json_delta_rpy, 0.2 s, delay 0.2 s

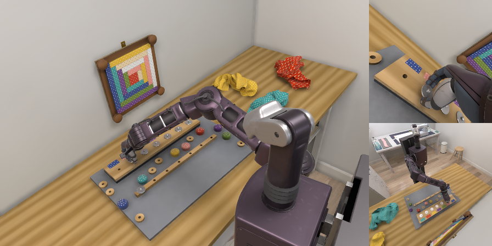R 655 -136 49, 2 -1 -100, 96 -26 2, 28, tips 13 18 105, 20 59 106, 5 59 105, -9 35 50, -18 34 45. Base. Camera -37 399 881, 47 -62 -63, -83 -55 -9

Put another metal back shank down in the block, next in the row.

{"arm": {"position": {"x": -9.0, "y": 6.9, "z": 11.4}, "rotation": {"roll": 0.0, "pitch": 0.1, "yaw": 1.0}, "grip": 0.54, "thumb": {"thumb_x": 0.0, "thumb_y": -2.1, "thumb_z": 0.0}, "index": {"index_x": 0.0, "index_y": 1.4, "index_z": 0.1}, "middle": {"middle_x": 0.0, "middle_y": 1.5, "middle_z": 0.1}, "ring": {"ring_x": 0.3, "ring_y": -0.3, "ring_z": 1.0}, "little": {"little_x": -0.5, "little_y": 0.0, "little_z": 2.6}}}
